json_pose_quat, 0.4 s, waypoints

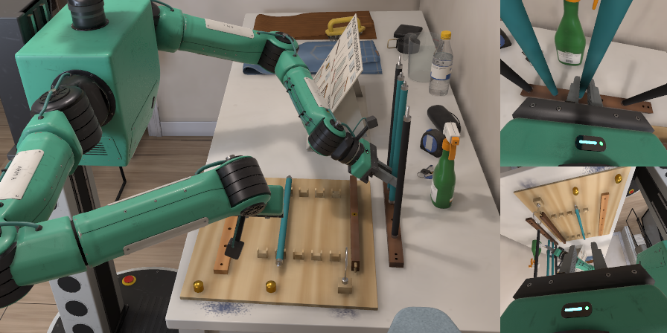R 448 -349 1045, 0 65 -76, -100 -1 0, 29. L 742 47 844, 82 -1 -57, 0 -100 1, 15. Base. Camera 580 -1228 1757, -13 81 -57, 99 12 -5
{"right": {"position": [0.448, -0.349, 1.045], "rotation": [0.242, -0.666, 0.662, 0.244], "gripper": 0.029}, "left": {"position": [0.742, 0.047, 0.844], "rotation": [0.003, 0.886, -0.001, 0.464], "gripper": 0.015}, "base": [0.000, 0.000, 0.000]}

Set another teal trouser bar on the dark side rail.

{"left": {"position": [0.742, 0.047, 0.834], "gripper": 0.000}}
